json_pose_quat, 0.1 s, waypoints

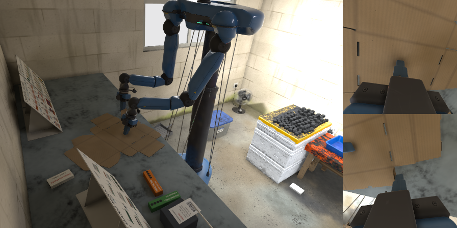R 437 -244 907, 18 15 -97, 27 -96 -9, 0. L 512 -54 857, 22 -13 -97, 26 -95 18, 0. Base. Camera 1040 1020 1739, -55 -66 -52, -79 60 8
{"right": {"position": [0.437, -0.244, 0.907], "rotation": [0.061, -0.985, -0.129, -0.099], "gripper": 0.000}, "left": {"position": [0.512, -0.054, 0.857], "rotation": [0.079, 0.982, 0.143, 0.099], "gripper": 0.000}, "base": [0.000, 0.000, 0.000]}

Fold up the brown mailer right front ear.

{"right": {"position": [0.433, -0.222, 0.900], "rotation": [0.129, -0.980, -0.121, -0.086]}, "left": {"position": [0.512, -0.053, 0.845], "rotation": [0.073, 0.983, 0.142, 0.096]}, "base": [0.000, 0.000, -0.001]}
